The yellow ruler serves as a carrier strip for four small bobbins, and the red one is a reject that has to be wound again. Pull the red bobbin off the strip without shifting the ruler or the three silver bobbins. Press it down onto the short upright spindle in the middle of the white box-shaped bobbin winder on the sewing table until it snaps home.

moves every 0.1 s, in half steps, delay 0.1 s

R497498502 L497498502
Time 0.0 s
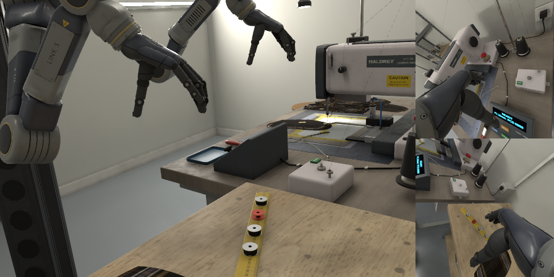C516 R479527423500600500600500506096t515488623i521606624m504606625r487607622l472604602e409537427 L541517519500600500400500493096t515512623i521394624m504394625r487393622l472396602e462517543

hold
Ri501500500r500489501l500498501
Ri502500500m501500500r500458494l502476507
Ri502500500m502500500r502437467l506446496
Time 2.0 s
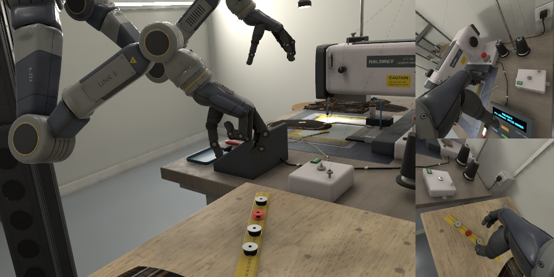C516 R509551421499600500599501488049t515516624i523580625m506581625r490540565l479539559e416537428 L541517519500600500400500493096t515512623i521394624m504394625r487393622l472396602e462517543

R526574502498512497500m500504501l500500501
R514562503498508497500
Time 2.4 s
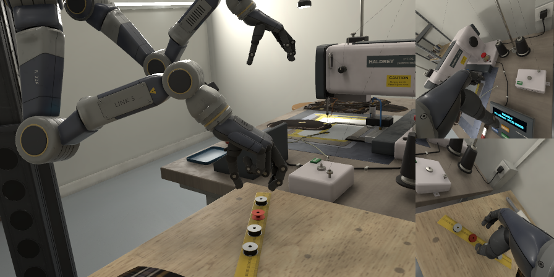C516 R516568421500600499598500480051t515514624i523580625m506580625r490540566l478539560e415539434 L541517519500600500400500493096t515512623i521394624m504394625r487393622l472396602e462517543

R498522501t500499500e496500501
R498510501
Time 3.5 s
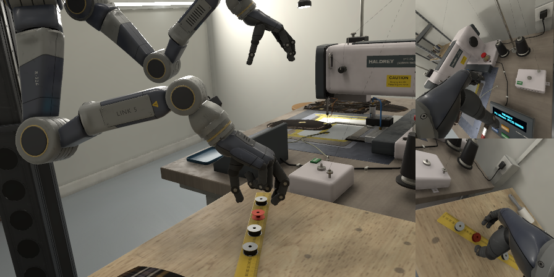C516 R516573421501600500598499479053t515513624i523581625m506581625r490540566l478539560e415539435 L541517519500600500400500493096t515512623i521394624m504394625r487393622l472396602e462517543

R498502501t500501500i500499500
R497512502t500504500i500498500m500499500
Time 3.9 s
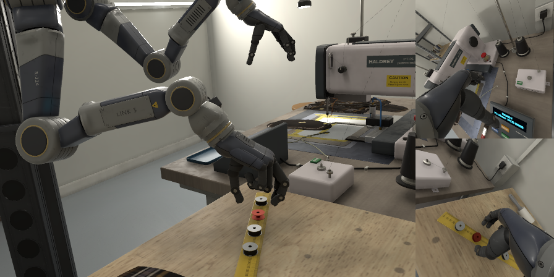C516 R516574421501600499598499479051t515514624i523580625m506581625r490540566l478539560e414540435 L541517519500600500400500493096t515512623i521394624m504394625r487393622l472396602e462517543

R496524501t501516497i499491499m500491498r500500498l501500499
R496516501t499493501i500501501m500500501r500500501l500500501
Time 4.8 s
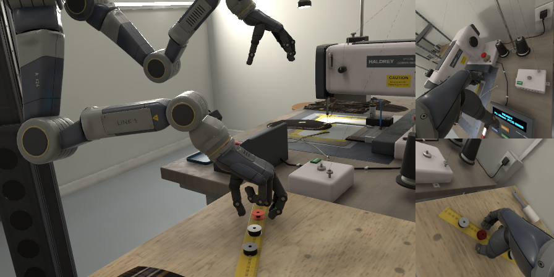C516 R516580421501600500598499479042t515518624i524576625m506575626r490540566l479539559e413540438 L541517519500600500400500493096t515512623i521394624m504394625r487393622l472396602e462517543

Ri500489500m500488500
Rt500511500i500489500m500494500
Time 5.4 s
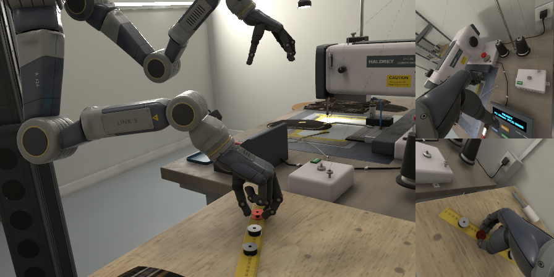C516 R516580421501600500598499479021t515528625i524565625m506563626r490540566l479539559e413540438 L541517519500600500400500493096t515512623i521394624m504394625r487393622l472396602e462517543

Rt501509498i500497499m500496499
Ri500496499r500500497l501501497
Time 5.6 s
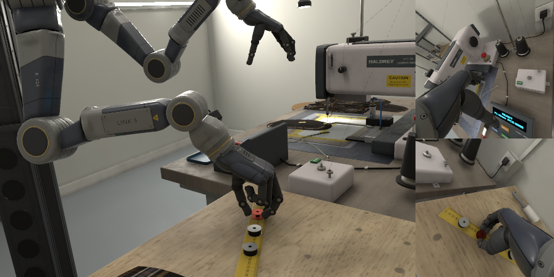C516 R516580421501600499598499479019t515530624i524565625m506563625r490540564l479539558e413540438 L541517519500600500400500493096t515512623i521394624m504394625r487393622l472396602e462517543

Rr500500497l501500497
Rl500500498
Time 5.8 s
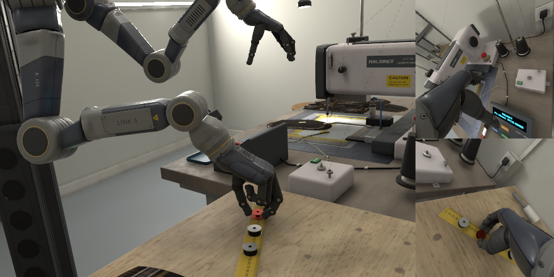C516 R516580421501600499598499479019t515530624i524565625m506563626r490540562l479540556e413540438 L541517519500600500400500493096t515512623i521394624m504394625r487393622l472396602e462517543

Rr500500497l500500498
R497496502
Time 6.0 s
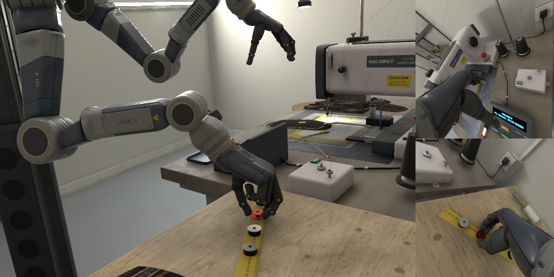C516 R516580421501600499598499479019t515530624i524565625m506563626r490540561l479539555e413540438 L541517519500600500400500493096t515512623i521394624m504394625r487393622l472396602e462517543

R497482502r500501497l500501498
R501468504
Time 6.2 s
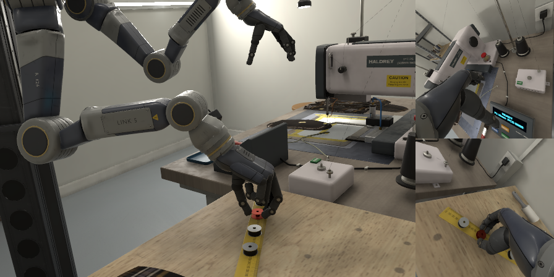C516 R516580421500600500598499479019t515530624i524565625m506563626r490540559l479540554e413540438 L541517519500600500400500493096t515512623i521394624m504394625r487393622l472396602e462517543

R512462518500498500500
R528464537t500507498r499501498l500501499
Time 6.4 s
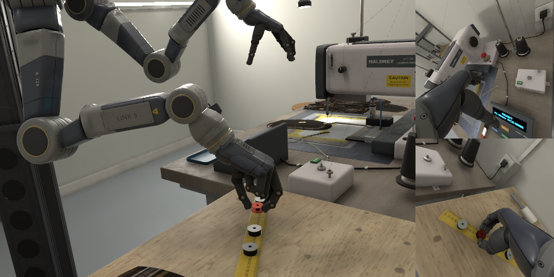C516 R516576422501600500598499479019t515530624i524565625m506563626r490541558l479540552e414540437 L541517519500600500400500493096t515512623i521394624m504394625r487393622l472396602e462517543

R545468559500496500500
R558472574500494500500
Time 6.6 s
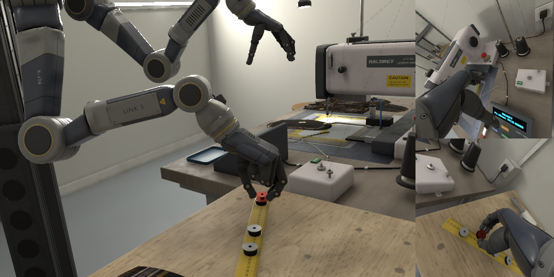C516 R520572427500600500598499480019t515530624i524565625m506563626r490541557l478541552e417539433 L541517519500600500400500493096t515512623i521394624m504394625r487393622l472396602e462517543

R562476581502492499500r500502499l500501499
R563478583502492499500e582470464
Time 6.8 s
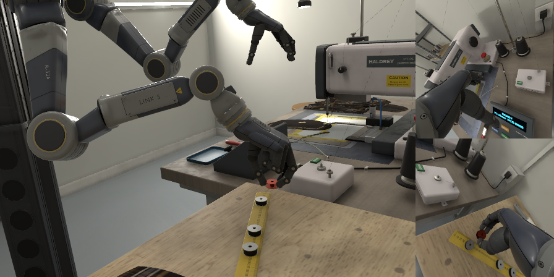C516 R527569435500600500598500483019t515530624i524565625m506563626r490542556l478541552e423537428 L541517519500600500400500493096t515512623i521394624m504394625r487393622l472396602e462517543

R563482583499494498500t500509498i499495499m500495498e586466478
R562488584499494498500t500510498m500494498e588466494
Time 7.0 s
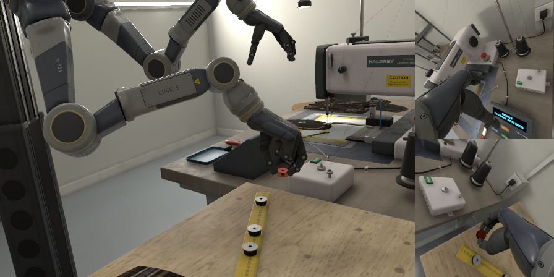C516 R534567444500600500599500485019t515530624i524565625m506563626r490543556l478542551e432534424 L541517519500600500400500493096t515512623i521394624m504394625r487393622l472396602e462517543

R562492584502492499500t500511497i499494498m500494497
R561494582502492499500
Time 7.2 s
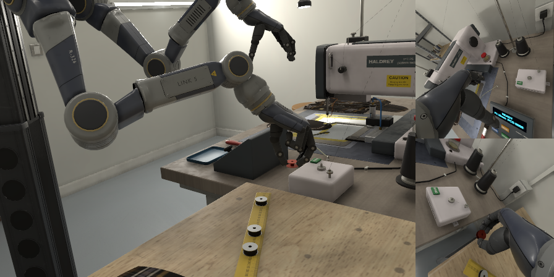C516 R541567453500600499599500488019t515530624i524564625m506563625r490543556l478542551e442530423 L541517519500600500400500493096t515512623i521394624m504394625r487393622l472396602e462517543

R562498581501494497500t501513496i499494498m500493497
R561502579499494498500m500494498
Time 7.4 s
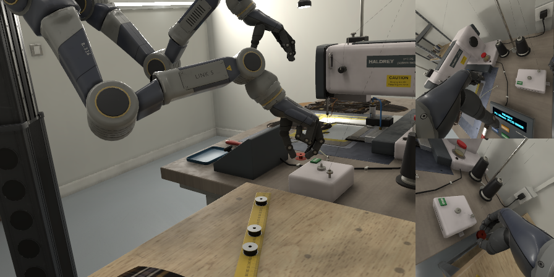C516 R548566462500600500600500491018t515530624i524564625m506562625r490543556l478542551e451526425 L541517519500600500400500493096t515512623i521394624m504394625r487393622l472396602e462517543

R557504573500494500500
R548508564502494499500
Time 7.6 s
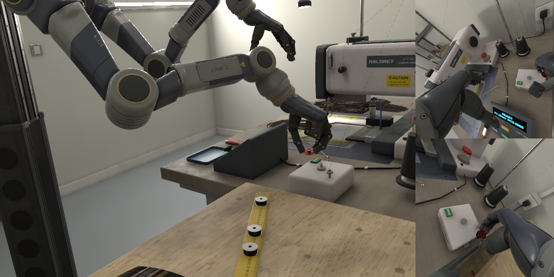C516 R555567471500600499600500493018t515530624i524564625m506563625r490543556l478542551e460522430 L541517519500600500400500493096t515512623i521394624m504394625r487393622l472396602e462517543

R535512548501496497500
R525514534
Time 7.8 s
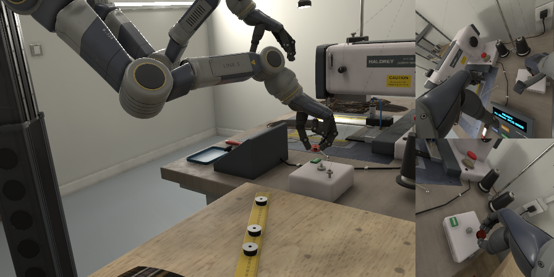C516 R561568479500600500600500495018t515530624i524564625m506563625r490543556l478542551e468517437 L541517519500600500400500493096t515512623i521394624m504394625r487393622l472396602e462517543

R513522520499498498500
R504528509
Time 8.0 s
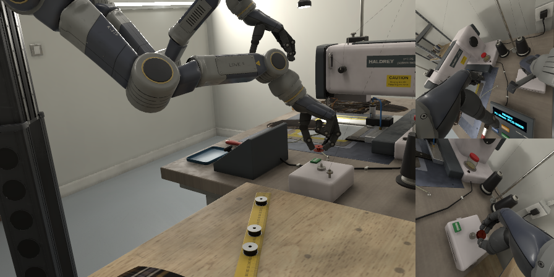C516 R563571481500600500600499496018t515530624i524564625m506563625r490543556l478542551e470516440 L541517519500600500400500493096t515512623i521394624m504394625r487393622l472396602e462517543

R499522503
R499512498502500499500
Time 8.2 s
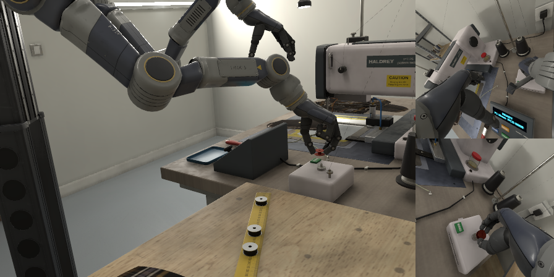C516 R563573482500600499600499496018t515530624i524564625m506563625r490543556l478542551e470516441 L541517519500600500400500493096t515512623i521394624m504394625r487393622l472396602e462517543

R497504499
hold
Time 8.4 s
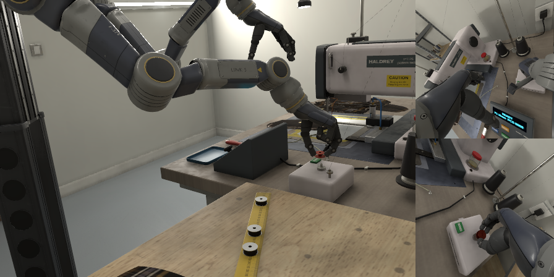C516 R564574482501600500600499496018t515530624i524564625m506563625r490543556l478542551e469516441 L541517519500600500400500493096t515512623i521394624m504394625r487393622l472396602e462517543

hold
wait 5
R499500498
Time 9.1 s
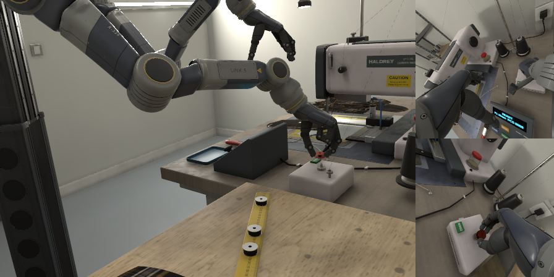C516 R564574482501600500600499496018t515530624i524564625m506563625r490543556l478542551e469517441 L541517519500600500400500493096t515512623i521394624m504394625r487393622l472396602e462517543

R501504497
R502508496
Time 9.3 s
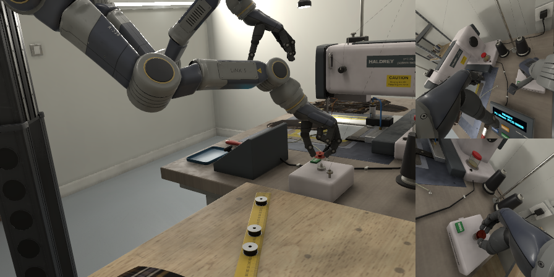C516 R564575481501600500600499496018t515530624i524564625m506563625r490543556l478542551e469517441 L541517519500600500400500493096t515512623i521394624m504394625r487393622l472396602e462517543

R500508500
R498508501
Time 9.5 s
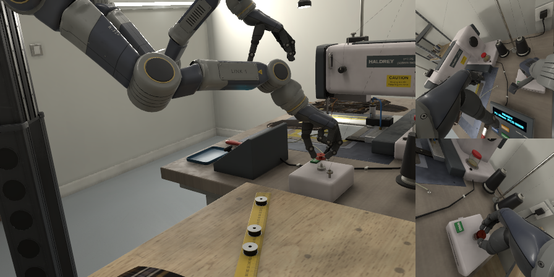C516 R564576481501600500600499496018t515530624i524564625m506563625r490543556l478542551e469516441 L541517519500600500400500493096t515512623i521394624m504394625r487393622l472396602e462517543

R496510501
R496510501
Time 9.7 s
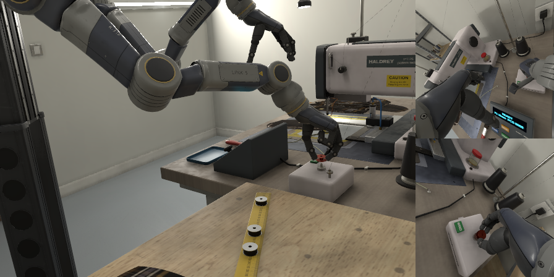C516 R564577481501600500600499496018t515530624i524564625m506563625r490543556l478542551e469517441 L541517519500600500400500493096t515512623i521394624m504394625r487393622l472396602e462517543

R498510501
R498508501
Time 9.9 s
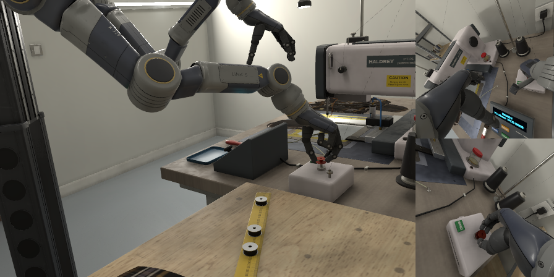C516 R564578481501600500600499496018t515530624i524564625m506563625r490543556l478542551e469517442 L541517519500600500400500493096t515512623i521394624m504394625r487393622l472396602e462517543

R497506499
R497504499
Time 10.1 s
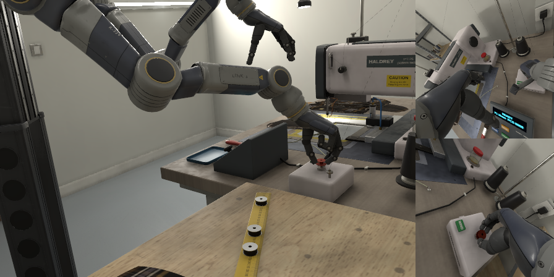C516 R564579481501600500600499496018t515530624i524564625m506563625r490543556l478542551e469517442 L541517519500600500400500493096t515512623i521394624m504394625r487393622l472396602e462517543

R497502499
hold
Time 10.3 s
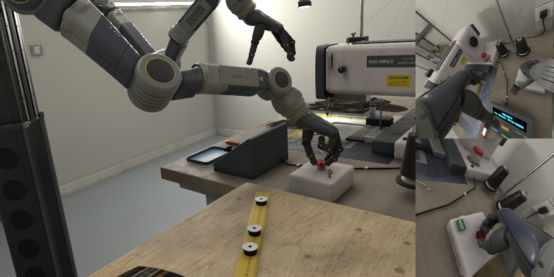C516 R564580481501600500600499496018t515530624i524564625m506563625r490543556l478542551e469517442 L541517519500600500400500493096t515512623i521394624m504394625r487393622l472396602e462517543

hold
hold
hold
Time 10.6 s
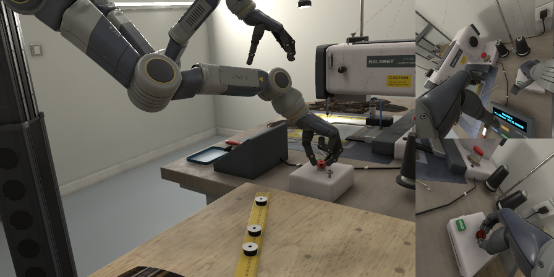C516 R564580481501600500600499496018t515530624i524564625m506563625r490543556l478542551e469517442 L541517519500600500400500493096t515512623i521394624m504394625r487393622l472396602e462517543

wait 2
R497500499t502519494i498490497m499490496
R497502499t503524492i498488497m499487495
R496504501t503524491i498487496
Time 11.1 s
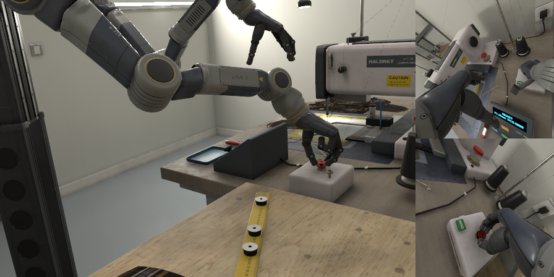C516 R564580481501600500600499496018t515531624i524564625m506563625r490543556l478542551e469517442 L541517519500600500400500493096t515512623i521394624m504394625r487393622l472396602e462517543

R496504501
R496508501e508492502
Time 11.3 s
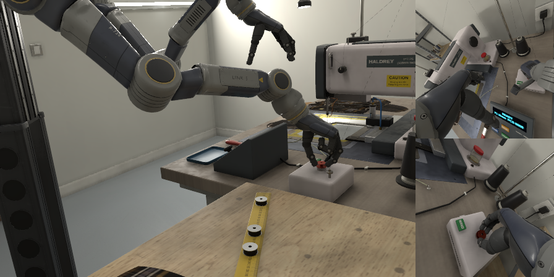C516 R564581481501600500600499496017t515531624i524564625m506562625r490543556l478542551e469517443 L541517519500600500400500493096t515512623i521394624m504394625r487393622l472396602e462517543

R497510499e508492504
R497514499e504498507
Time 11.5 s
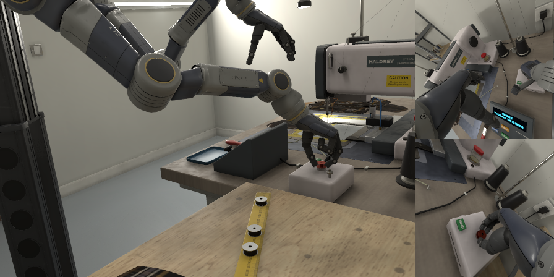C516 R564581481501600500600499496017t515531624i524564625m506562625r490543556l478542551e470516442 L541517519500600500400500494096t515512623i521394624m504394625r487393622l472396602e462517543

R496518501
R496520501
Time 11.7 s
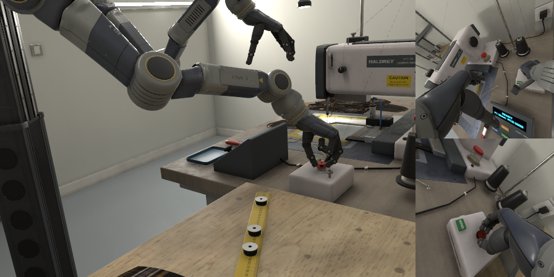C516 R564581481502600500600498496017t515531624i524563625m506561625r490543556l478542551e470516442 L540517519500600500400500493096t515512623i521394624m504394625r487393622l472396602e462517543

R498500501
R497498499
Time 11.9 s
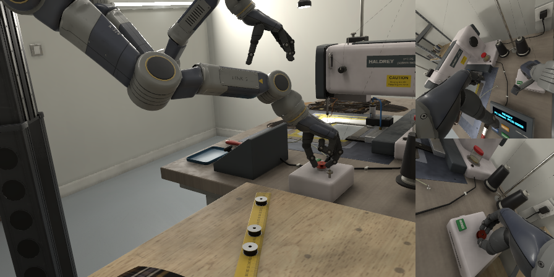C516 R565582481502600500600498496017t515530624i524563625m506561625r490543556l478542551e470516443 L540517519500600500400500493096t515512623i521394624m504394625r487393622l472396602e462517543

hold
L496498501
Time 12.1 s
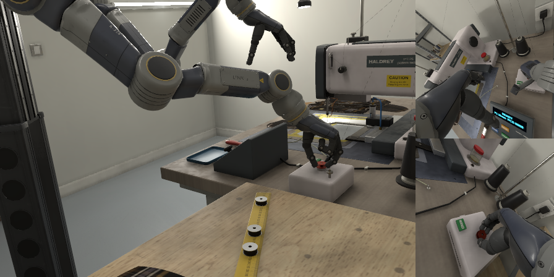C516 R565581481501600500600499496017t515530624i524563625m506561625r490543556l478542551e470516443 L541517519500600500400500493096t515512623i521394624m504394625r487393622l472396602e462517543

hold
hold
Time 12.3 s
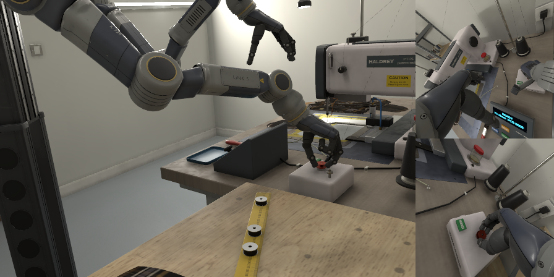C516 R565581481501600500600499496017t515530624i524563625m506561625r490543556l478542551e470516442 L541517519500600500400500493096t515512623i521394624m504394625r487393622l472396602e462517543

R496500501t502518495i499492498m500493497
Rt500505499i500498499m500498499
Rt500499500i500501500m500501500
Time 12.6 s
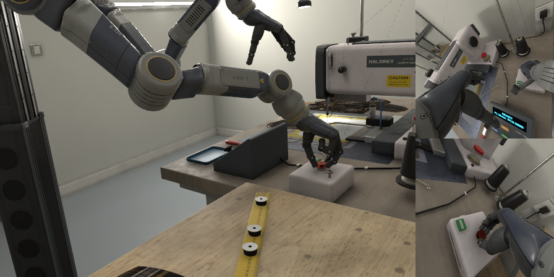C516 R565581481501600500600499496017t515530624i524563625m506561625r490543556l478542551e470516442 L541517519500600500400500493096t515512623i521394624m504394625r487393622l472396602e462517543

R496500501t500498500i500502500m500502500
Rt500497500i499503500m500503500
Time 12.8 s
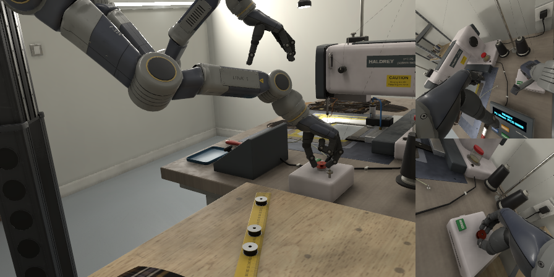C516 R564581481501600500600499496020t515529624i525564625m506562625r490543556l478542551e470516442 L541517519500600500400500493096t515512623i521394624m504394625r487393622l472396602e462517543

Rt500496500i500504500m500505500
Rt500493500i499509500m500510500r500499502l500499501
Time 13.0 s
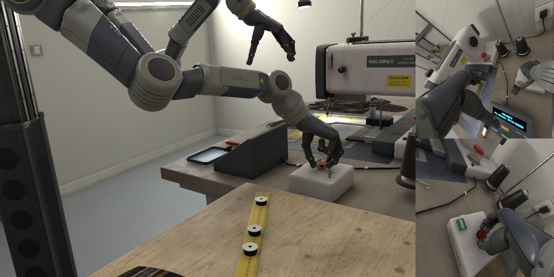C516 R564582481501600500600499496023t515527624i524566625m506564625r490543556l478542551e470517442 L541517519500600500400500493096t515512623i521394624m504394625r487393622l472396602e462517543

Ri500507500r500498506l501498505
Ri500503500m500505500r500498504l501498507
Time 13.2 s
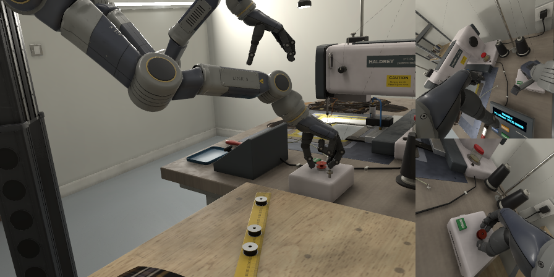C516 R564582481501600500600499496035t515522624i524573625m506572625r490542558l478541552e470517442 L541517519500600500400500493096t515512623i521394624m504394625r487393622l472396602e462517543

Rr500499506
R497494499r500499505l500500503
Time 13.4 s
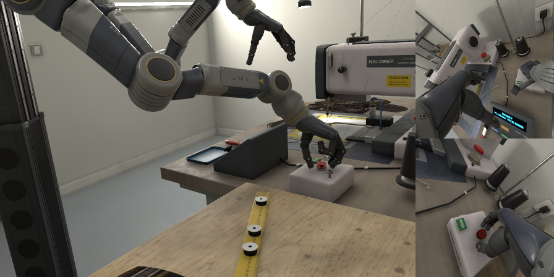C516 R564582481501600500600499496037t515521624i524573625m506573625r490541561l479540556e470517442 L541517519500600500400500493096t515512623i521394624m504394625r487393622l472396602e462517543

R497482499l500500502
R496468501
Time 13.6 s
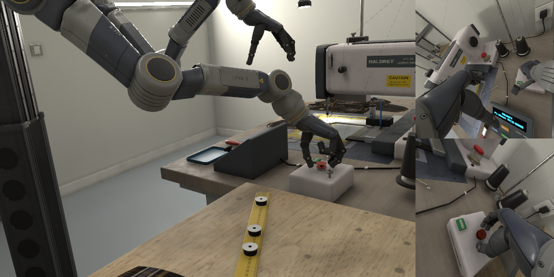C516 R564581481501600500600499496037t515521624i524573625m506573625r490540564l478540558e470517442 L541517519500600500400500493096t515512623i521394624m504394625r487393622l472396602e462517543

R489446502r500500501
R479428502l500499501
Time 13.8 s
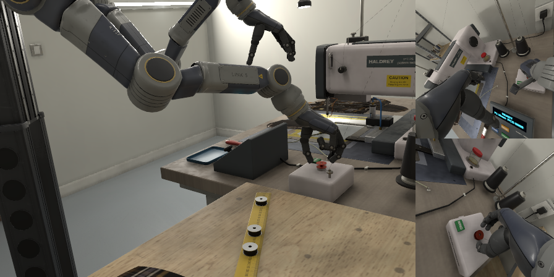C516 R564577481501600500600499496037t515521624i524573625m506573625r490540565l478540559e469517441 L541517519500600500400500493096t515512623i521394624m504394625r487393622l472396602e462517543

R465420502
R453422503
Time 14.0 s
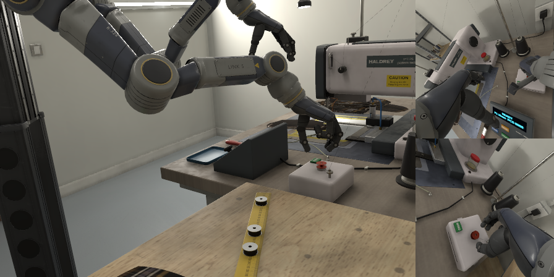C516 R561568481501600500600499496037t515521624i524573625m506573625r490540566l478539559e468517438 L541517519500600500400500493096t515512623i521394624m504394625r487393622l472396602e462517543

R449436503l501500500e488504475
R453458503
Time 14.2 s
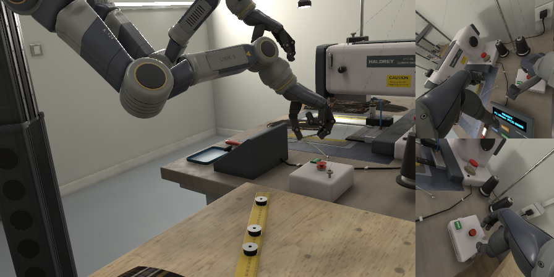C516 R556560481502600500600498496037t515521624i524573625m506573625r490540566l478539560e466518435 L541517519500600500400500493096t515512623i521394624m504394625r487393622l472396602e462517543

R472480502
hold
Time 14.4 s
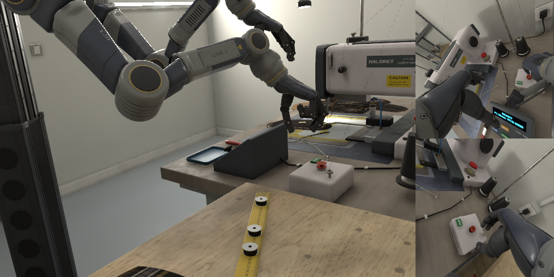C516 R552556481502600500600498496037t515521624i524573625m506573625r490540566l479539560e464519433 L541517519500600500400500493096t515512623i521394624m504394625r487393622l472396602e462517543

hold
hold
